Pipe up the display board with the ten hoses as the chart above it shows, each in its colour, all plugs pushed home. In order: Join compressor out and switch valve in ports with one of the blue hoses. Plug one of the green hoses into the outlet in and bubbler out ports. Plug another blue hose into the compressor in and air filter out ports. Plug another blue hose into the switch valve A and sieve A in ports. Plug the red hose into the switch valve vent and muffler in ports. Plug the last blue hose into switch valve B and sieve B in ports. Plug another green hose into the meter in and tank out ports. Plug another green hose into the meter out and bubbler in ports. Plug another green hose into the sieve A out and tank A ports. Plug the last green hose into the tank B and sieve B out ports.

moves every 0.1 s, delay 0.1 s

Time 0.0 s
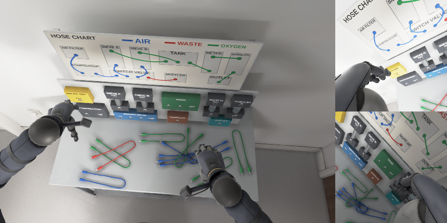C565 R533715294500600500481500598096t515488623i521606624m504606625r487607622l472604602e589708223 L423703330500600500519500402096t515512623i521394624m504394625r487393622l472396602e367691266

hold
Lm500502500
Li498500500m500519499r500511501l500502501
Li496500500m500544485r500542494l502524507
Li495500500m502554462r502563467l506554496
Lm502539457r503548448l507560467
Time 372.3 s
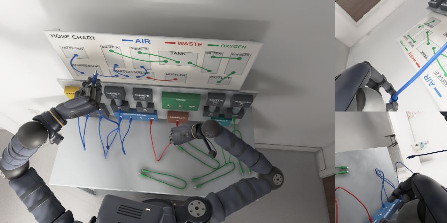C565 R515771340485591539406500465019t515523624i515570626m507543574r490540566l478540559e605752293 L448664347516502599401500516001t511465624i517443626m507455563r490457556l478458551e369721296

hold
hold
Lt505484495
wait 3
R493500500497501499500t500498500i500502500
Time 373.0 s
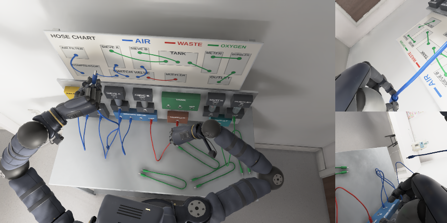C565 R515771340485591539406500465019t515523624i515570626m507543574r490540566l478540559e605752293 L448664347516502599401500516001t511465624i517443626m507455563r490457556l478458551e369721296

R483500501494503498500
R470500503488506497500m500500501
R458500504483508497500
R447500505479509497500
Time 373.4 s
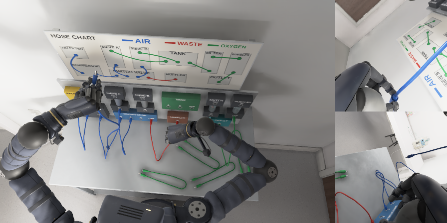C565 R506771340490596527404499471021t515522624i515572626m507543574r490540566l478540559e595757309 L449663347516502599401500516001t511465624i517443626m507455563r490457556l478458551e369721296

R440500505477510496500e447502554
R438500504475511497500
R438501504475511499500
R439502504475511500500
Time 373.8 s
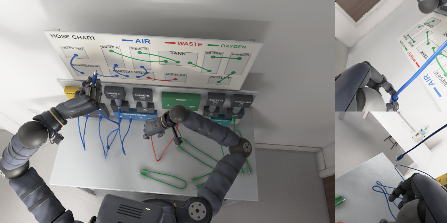C565 R484772341497600498401496484021t515522624i515572626m507543574r490540566l478540559e577757326 L448664347516502599401500516001t511465624i517443626m507455563r490457556l478458551e369721296

R440502505475511501500
R440503505475510503500
R442504504476510504500e456511511
R449505500479509504500e462510507
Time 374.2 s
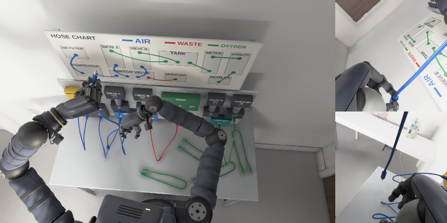C565 R458772342493592461400493501021t515522624i515572626m507543574r490540566l478540559e553761336 L448664347516502599401500516001t512465624i517443626m507455563r490457556l478458551e369721296

R458505496483507504500e470512503
R471506490488505504500
R482507486493504503500
R491507484
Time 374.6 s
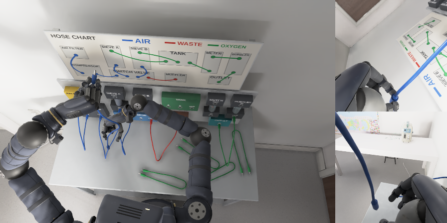C565 R438774338484578439401491514021t515522624i515572626m507543574r490540566l478540559e539766338 L448664347516502599401500516001t512465624i517443626m507455563r490457556l478458551e368721296

R496505484499501501500
R498504488
R499503492
hold
